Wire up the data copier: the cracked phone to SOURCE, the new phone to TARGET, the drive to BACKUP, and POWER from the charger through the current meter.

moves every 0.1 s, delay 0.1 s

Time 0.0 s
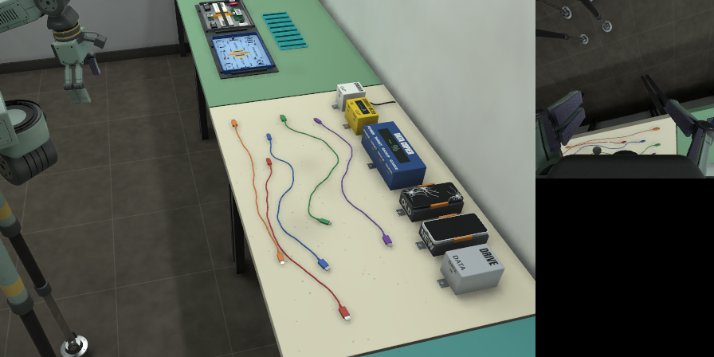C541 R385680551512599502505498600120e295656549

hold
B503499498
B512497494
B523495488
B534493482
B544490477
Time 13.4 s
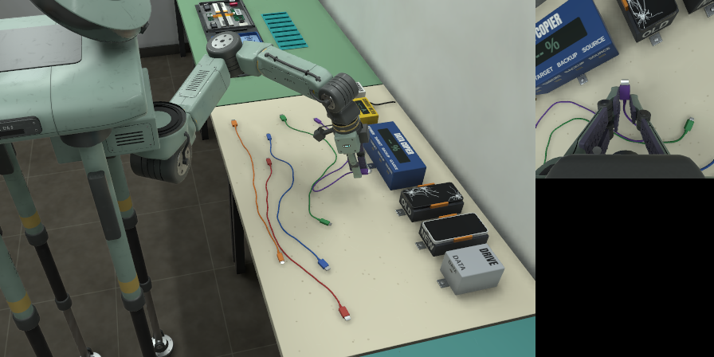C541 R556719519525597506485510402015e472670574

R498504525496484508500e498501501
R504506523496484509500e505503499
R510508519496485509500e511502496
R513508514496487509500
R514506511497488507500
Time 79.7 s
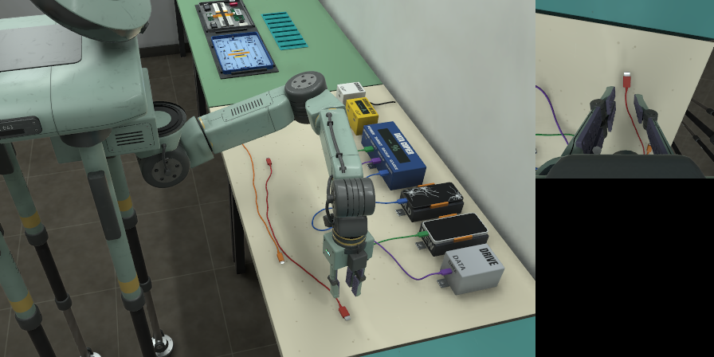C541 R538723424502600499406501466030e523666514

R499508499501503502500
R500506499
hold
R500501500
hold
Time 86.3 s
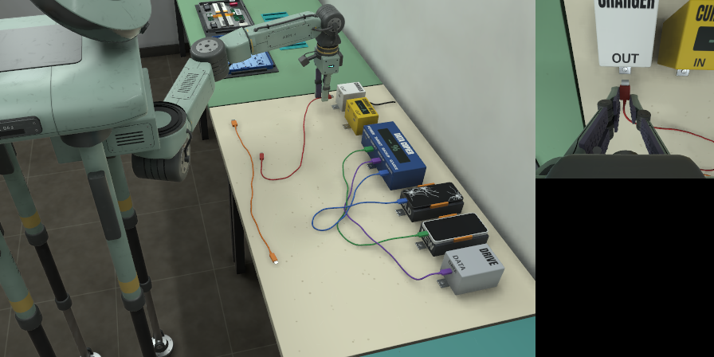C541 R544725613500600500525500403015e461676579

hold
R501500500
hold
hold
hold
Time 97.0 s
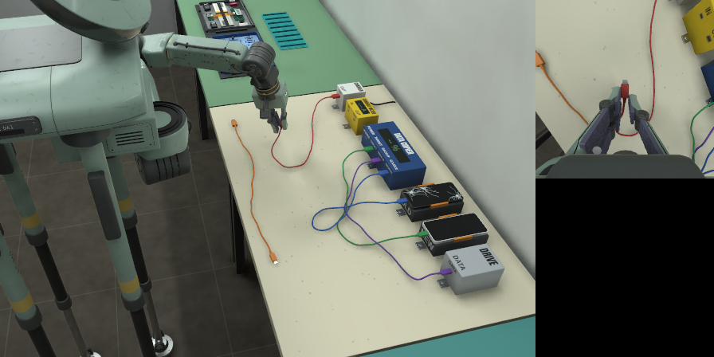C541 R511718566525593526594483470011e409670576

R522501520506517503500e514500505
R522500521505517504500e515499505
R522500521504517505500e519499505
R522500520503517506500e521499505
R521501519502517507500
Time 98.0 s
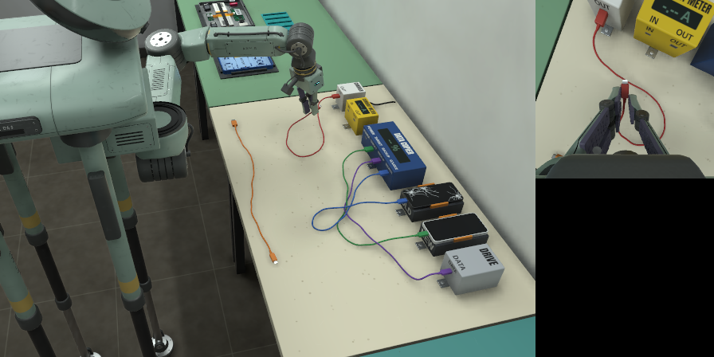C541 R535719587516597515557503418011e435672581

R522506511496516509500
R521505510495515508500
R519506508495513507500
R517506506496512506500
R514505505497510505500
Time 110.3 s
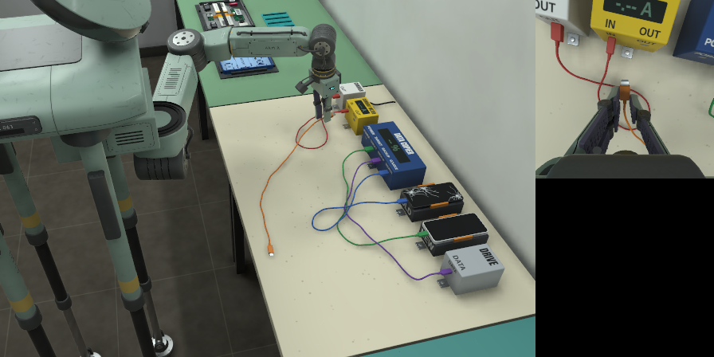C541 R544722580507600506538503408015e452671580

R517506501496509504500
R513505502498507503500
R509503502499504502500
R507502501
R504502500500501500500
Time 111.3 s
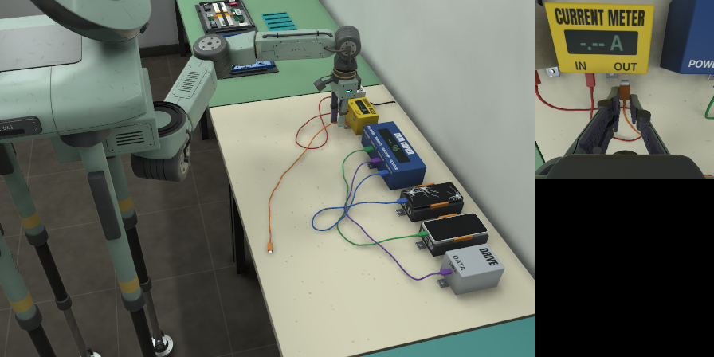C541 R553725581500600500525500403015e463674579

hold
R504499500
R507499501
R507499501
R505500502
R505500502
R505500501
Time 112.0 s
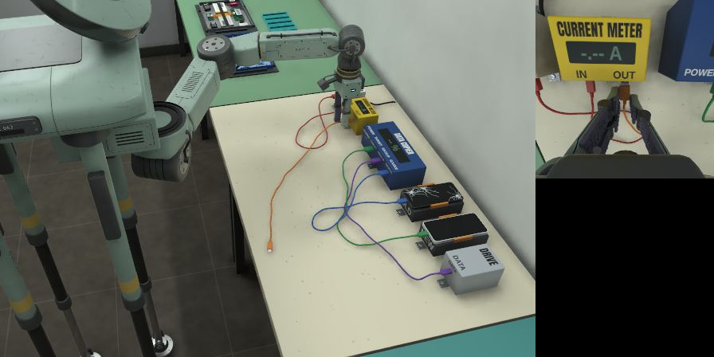C541 R556725581500600500525500403015e466674578

R505500501
R507500501
R509500502
R512500502501500497500
R513500503
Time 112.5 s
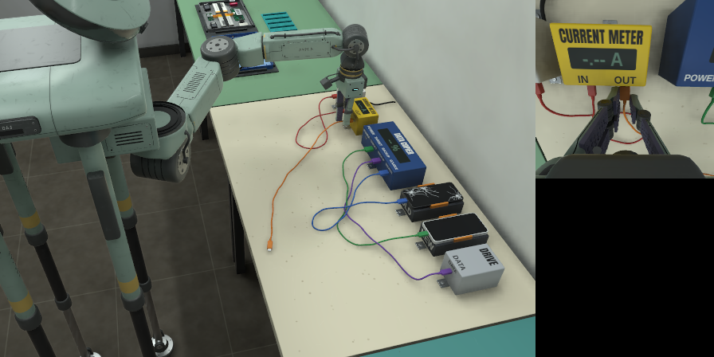C541 R557725582498600499525500403015e469674577

R514500503
R513500503501500495500
hold
R511500502
hold
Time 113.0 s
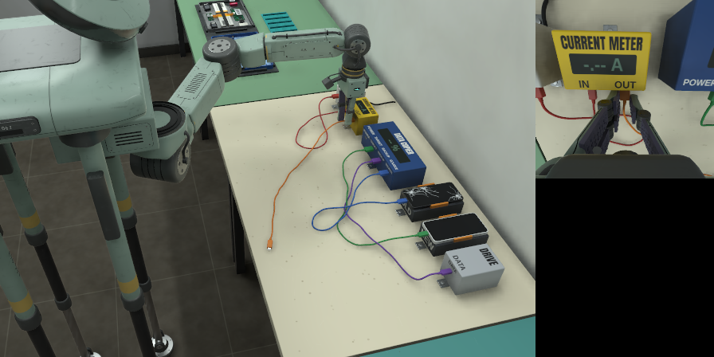C541 R558725582499600499525500403015e469675576

hold
R507500501501500497500
R504500500501500499500e499495499
R501500499
R500500499
R500500499
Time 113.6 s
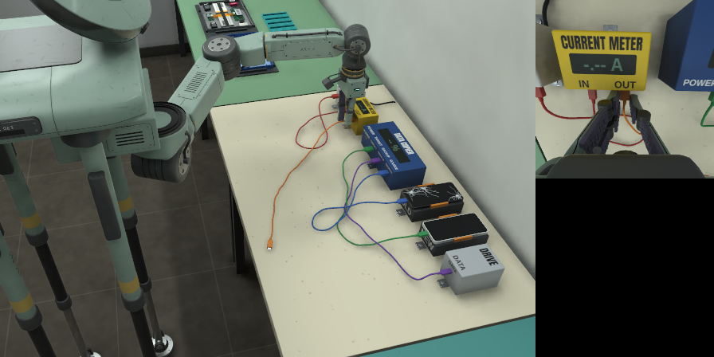C541 R558725582499600500525501403015e469673577

hold
hold
R500500499499500500515
hold
hold
hold
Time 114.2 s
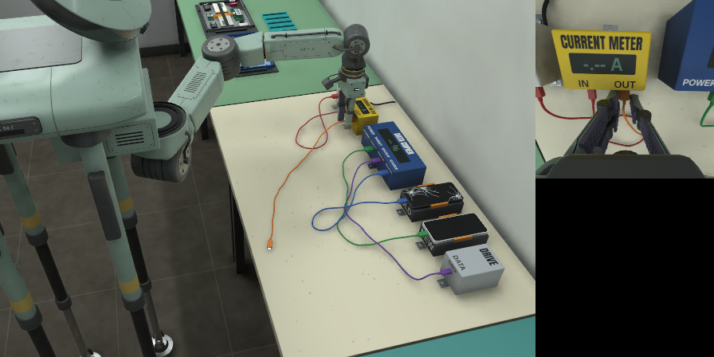C541 R558725582500600500525500403022e468673577

hold
hold
R497495499501501499500
R493486497502503498500
R489481493503506497500
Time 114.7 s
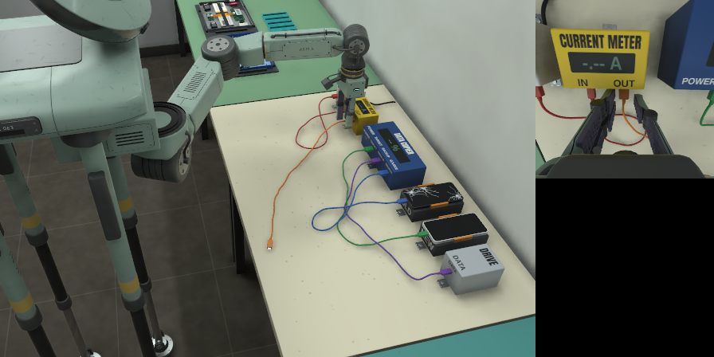C541 R557723581501600501524500403030e466672577

R487481488504510495500
R486484482505512494500
R485488476506514493500e472491504
R485493472507515493500
R486496470507515494500
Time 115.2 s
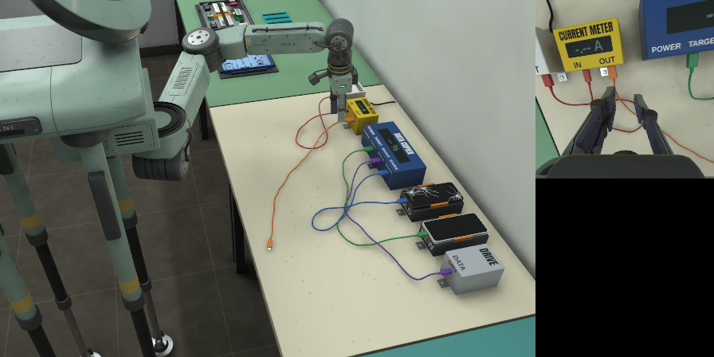C541 R549715572513599509504509400030e452668580

R487498469507515494500
R487500468507516494500
R486501466507516495500e484499501
R487501466506516496500e487497500
R487501465506517496500e488498500
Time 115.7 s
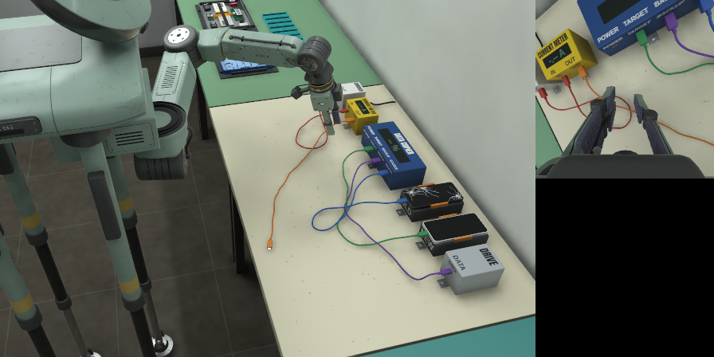C541 R542714554528594517477524406030e442667580

R486501465506516497500
R486501464505516498500
R485501463505517499500
R484501462505518500500
R484502462504518501500e504496499
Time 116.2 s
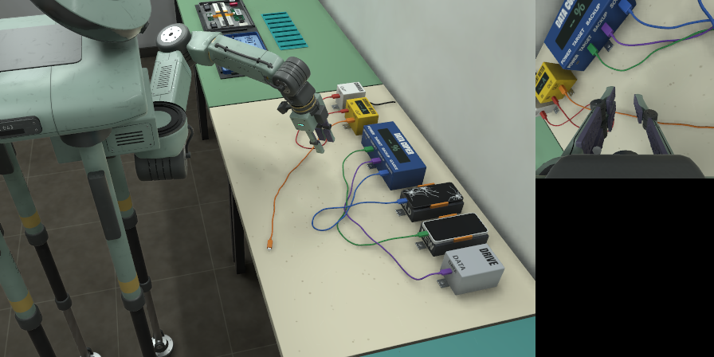C541 R534715535538591517450536421030e440667580

R485502462503517502500e509495498
R485501462502517503500e512495498
R485501463502518504500e516496497
R485501463501518506500e519496497
R485501463500517507500e523496496
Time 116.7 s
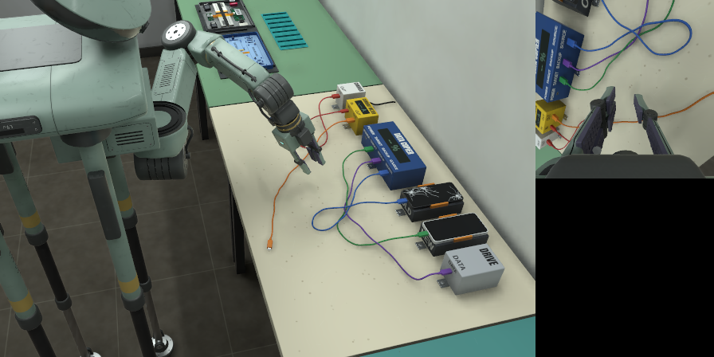C541 R525715514539592510426537445030e447664579

R485502464500516507500e525495495
R486502466501516508500
R486501466501517509500
R486501467500516509500
R486502468500515509500
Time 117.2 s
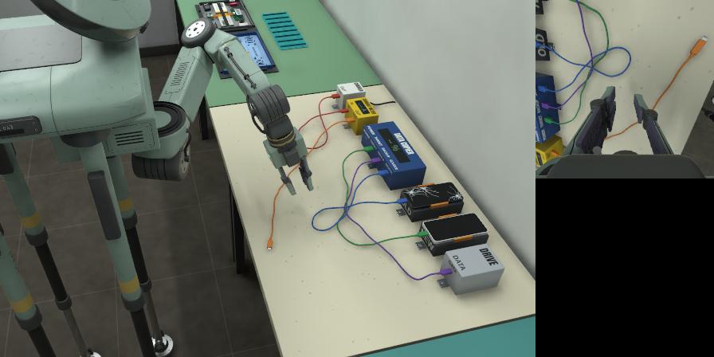C541 R517716495526596501408526472030e463661575

R486503467501515510500
R487504468501515511500e537493482
R488507472501514510500e533495482
R490510477501513508500
R492513483501511507500
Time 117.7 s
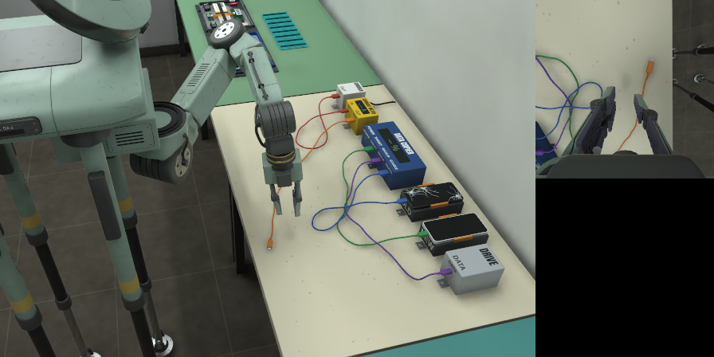C541 R509719478508600499400508499030e483658565

R495514489501508506500
R497512494501505504500
R499509498500503502500
R500506500
R500503500
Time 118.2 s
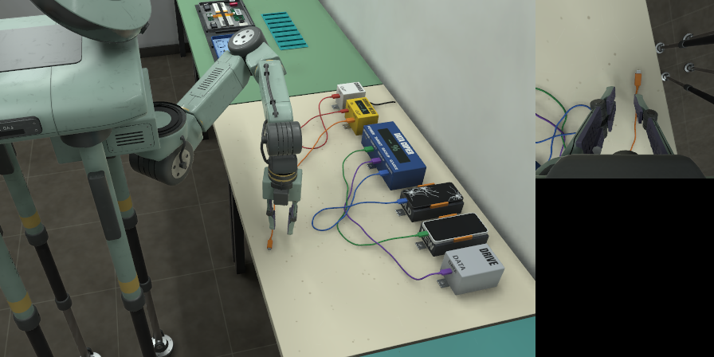C541 R507725474500600500401500511030e489661562

R500501500500500500500
hold
hold
B496500500
B486500500
B478500500
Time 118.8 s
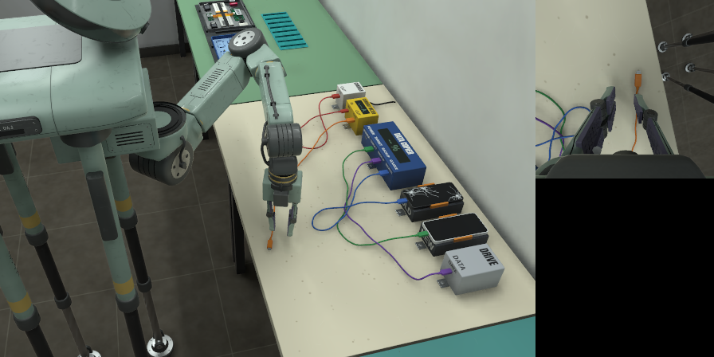C541 R506726474500600500401500511030e487662562

B479500500
hold
hold
hold
hold
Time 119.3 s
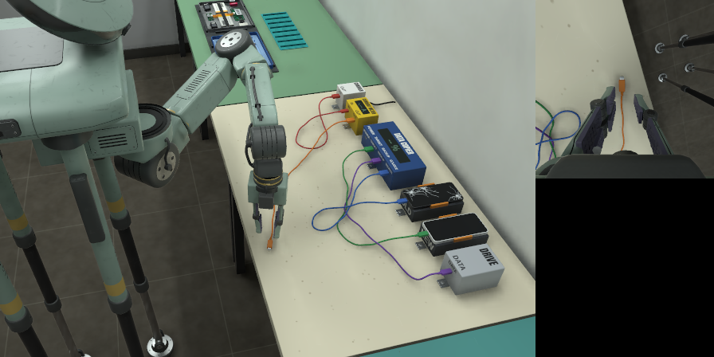C541 R500726472500600500401500511030e481661561

hold
hold
R501508500
R502516499
R502518499
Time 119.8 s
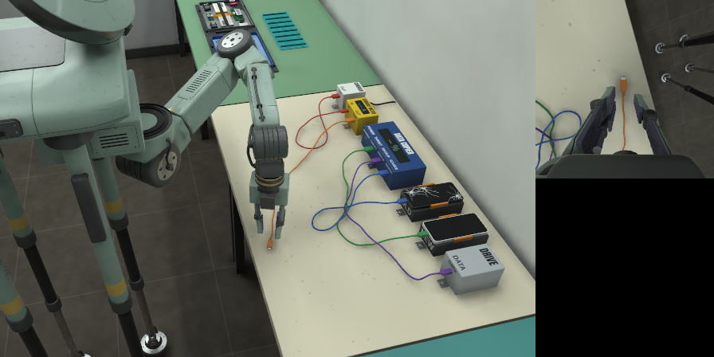C541 R500728472500600500401500511030e483663560

R501516499
R500512500
R500508500
hold
R500502500500500500490
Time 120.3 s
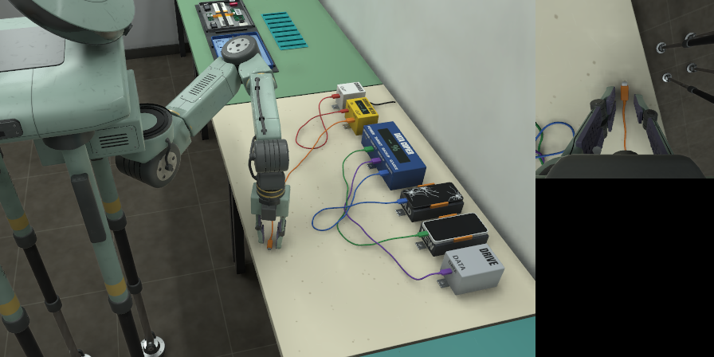C541 R501734472500600500401500511030e484665560

R500502500500500500470
hold
hold
hold
hold
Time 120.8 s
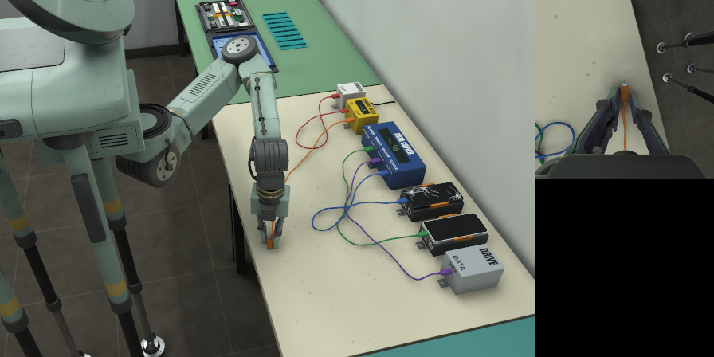C541 R501734472500600500401500511012e484666560

hold
hold
hold
hold
R501491501500499499500
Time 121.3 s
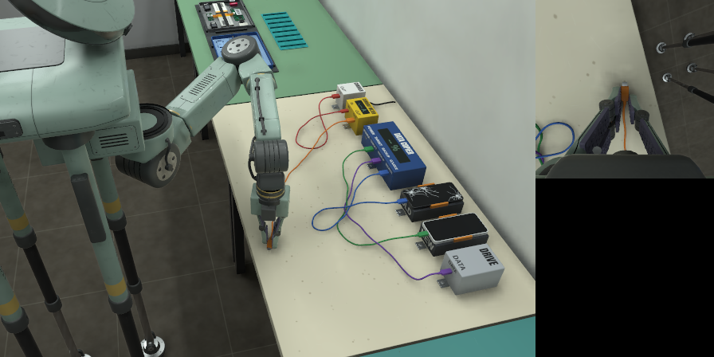C541 R501734472500600500401500511011e484666560

R501480502499496497500e490489502
R502475504498492495500e483485506
R504475507498489493500
R508478512498487491500
R511480518497485490500
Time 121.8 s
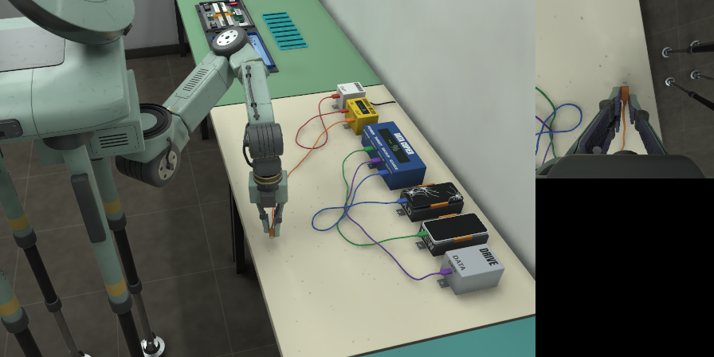C541 R502723474509600498400509498011e475659564

R513486524497484490500
R514492526498485491500
R516496528499485491500e469501513
R516499529499484492500e470501511
R516500530498484492500e470504510
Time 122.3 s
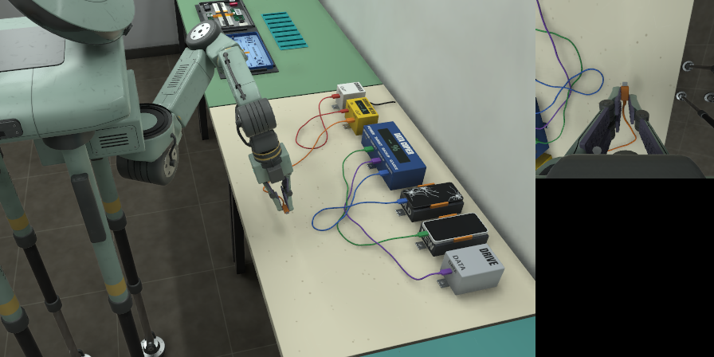C541 R510718488528596499409526468011e457660573

R516501530498484492500e473505508
R516501531499483493500
R517500532499483494500
R517500532498483495500
R518501533497482496500
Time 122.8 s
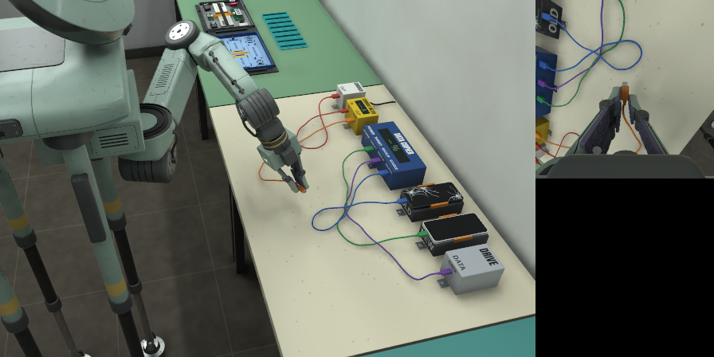C541 R519718505539592506427534441011e444664577

R518501533497483497500e486502503
R517500534497483498500
R517500534496482499500
R517501533496482500500
R516501532495483502500
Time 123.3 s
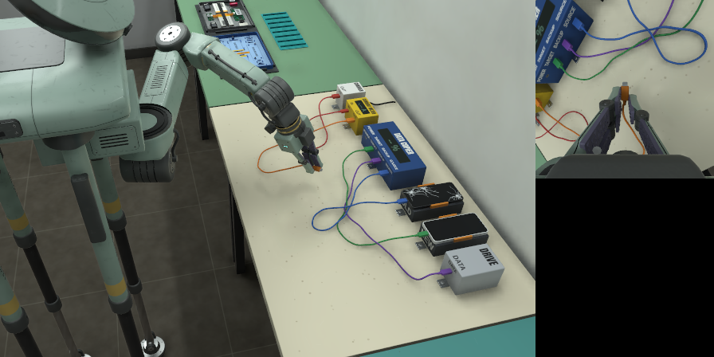C541 R529718523539591512453531418011e440666578

R516501531495484503500
R516500531494484504500e506499499
R516501530494484504500e509498498
R516501530494484505500e512499498
R516502529494484506500
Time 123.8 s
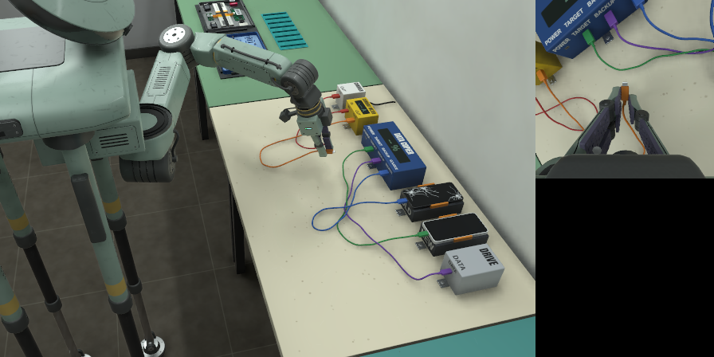C541 R538719540528595512479518404011e444667578

R517502527494484506500
R518503525494484507500
R520504522494485507500
R522506519494485507500
R521507514495487507500e528502492
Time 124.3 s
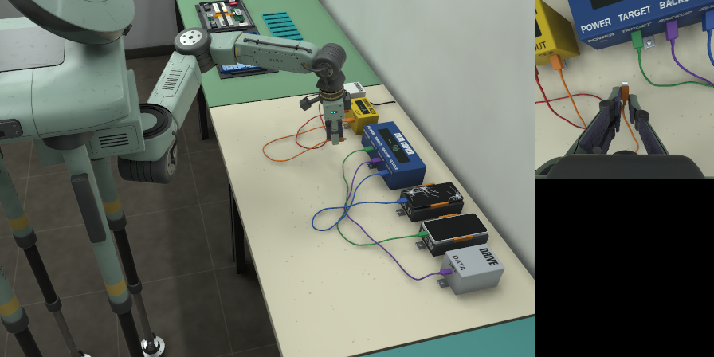C541 R548721554511599506507505400011e457669575

R519507510496489506500e526500491
R516506507497491505500e523502492
R513505505499493503500
R510504503499496502500
R507503502499498501500
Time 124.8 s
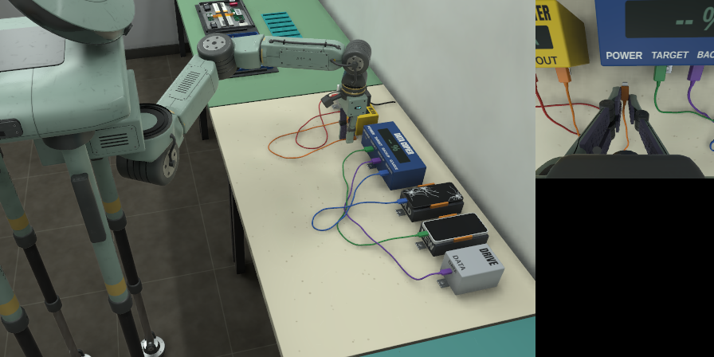C541 R558724559501600500524500403011e468670571

R504501501500499500500
hold
R500500500
hold
hold
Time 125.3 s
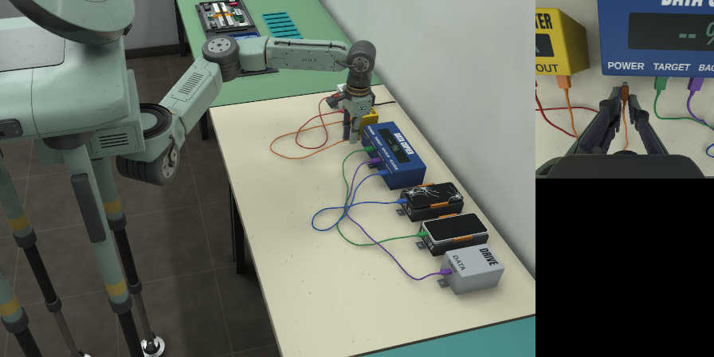C541 R559725559500600500525500403011e469671571

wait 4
R501500500
hold
hold
hold
R504499500
R508499500
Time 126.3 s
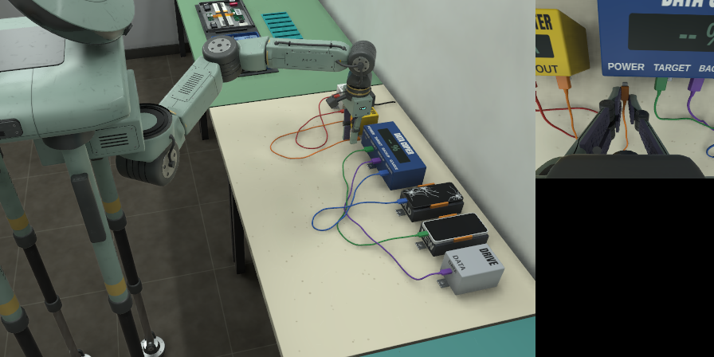C541 R560725559500600500525500403011e470671570

R508500501
R506500502
R505500501
R505500501
R508500502
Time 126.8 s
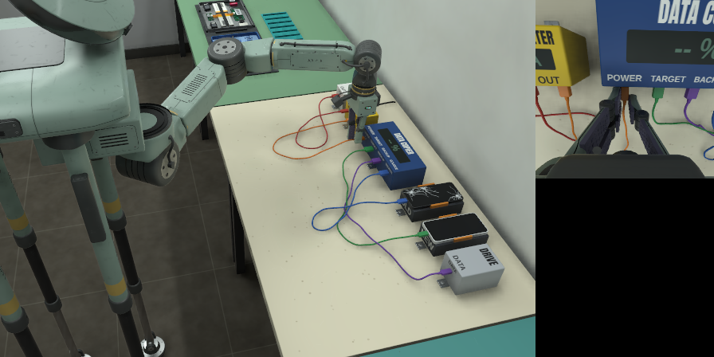C541 R563725559499600500525500403011e474671569

R512500503501500497500
R513500503
R512500503501500496500
hold
R512500503
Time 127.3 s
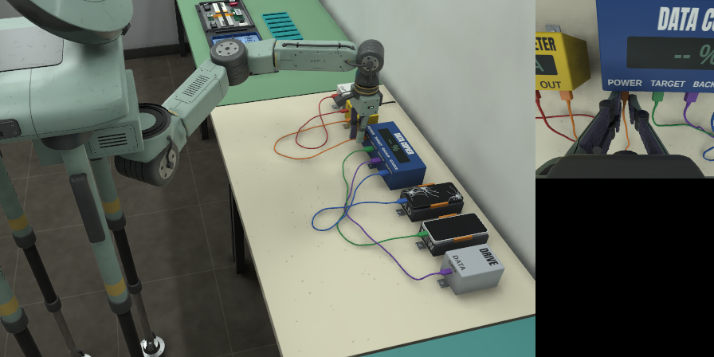C541 R564725560499600500525500403011e475672568

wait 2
R508500501501500497500
R504500500501500498500
R502500500
R500500499
Re497497501
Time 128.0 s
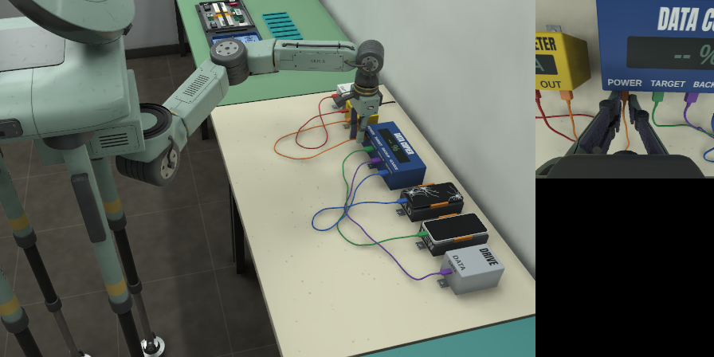C541 R564725560500600501525501403011e474672569

hold
hold
hold
R500499499499500500519
hold
hold
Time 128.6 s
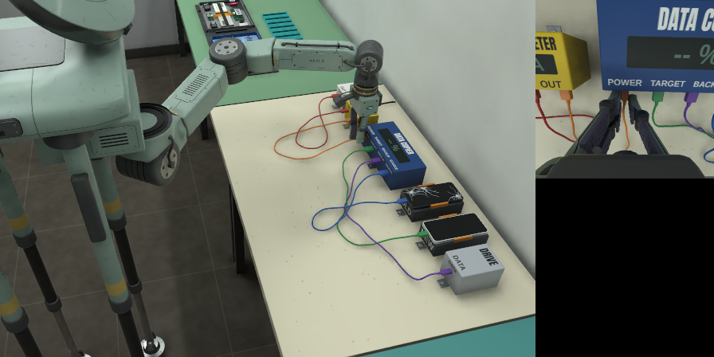C541 R564725560500600500526500403013e474671568

hold
hold
hold
R498496500
R495487499501500499500
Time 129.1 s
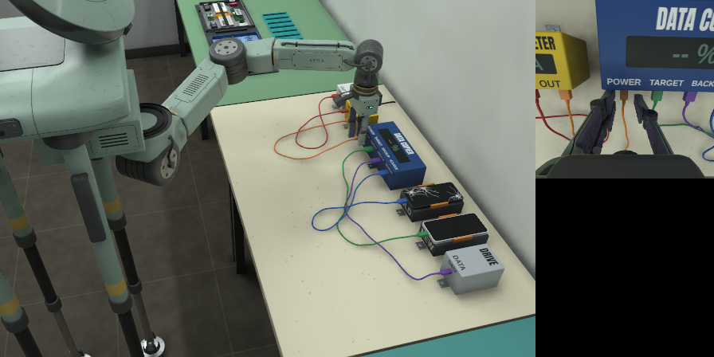C541 R564725560500600500525500403030e474671569

R491479498502500495500
R488474497502500491500e471486509
R483473496503500488530e460486512
R477475494503500486500e454489513
R473477493503500485500e450491512
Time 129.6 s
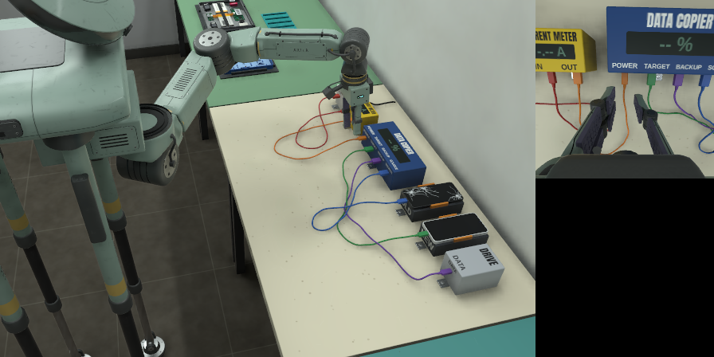C541 R557712558516599504525500403033e457664574

R471479493504500486500
R471481493504500486500
R474484494502500488500
R479486495502500490500
R486488496502500493500
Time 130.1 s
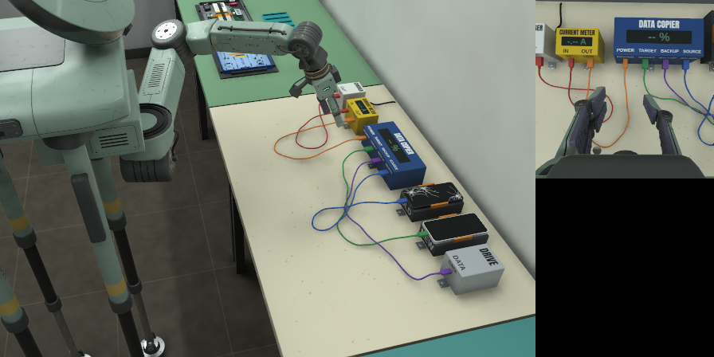C541 R542701554541591511526500403060e432664578

R491490498501501495500e484499499
R495492499
R498495500
R500498500
hold
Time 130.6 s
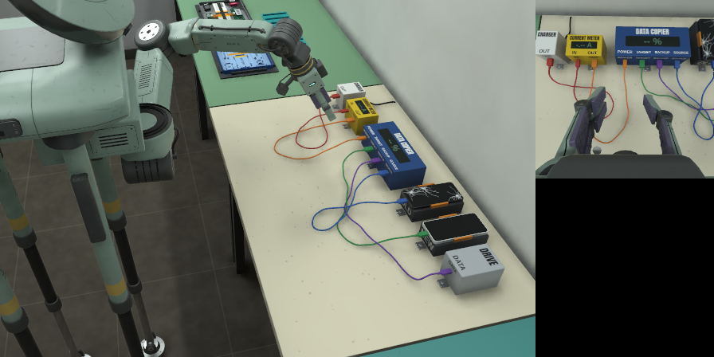C541 R538697554546588512525500403060e427663577

hold
hold
hold
hold
hold
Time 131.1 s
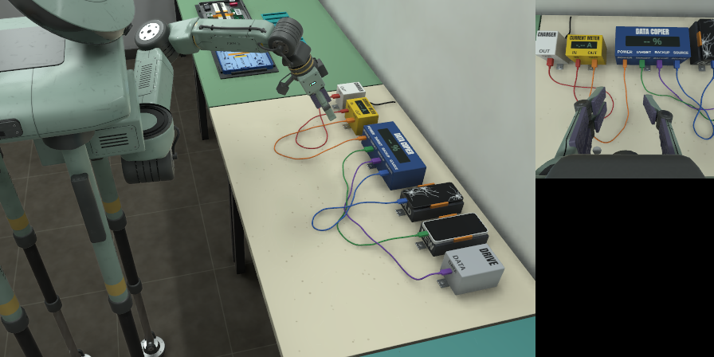C541 R538697553546588512525500403060e427663577

hold
hold
hold
hold
hold
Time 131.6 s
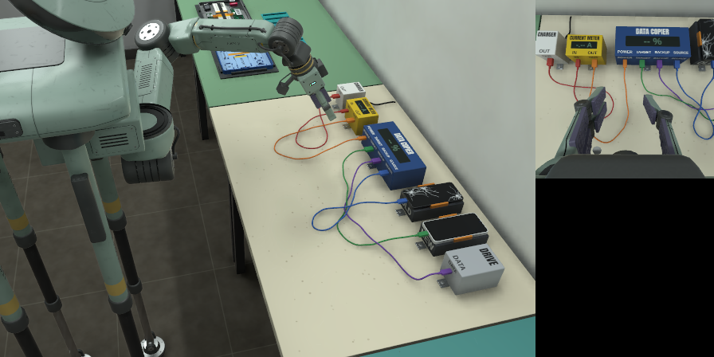C541 R538697553546588512525500403060e427663577

done
